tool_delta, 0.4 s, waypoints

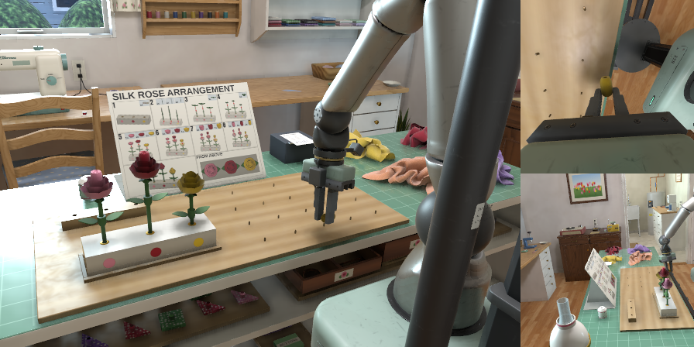R 155 453 839, -1 99 -16, 67 -11 -74, 20. Camera 526, 1 39 92, 100 -3 0

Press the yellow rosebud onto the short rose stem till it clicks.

R414450441505444498497
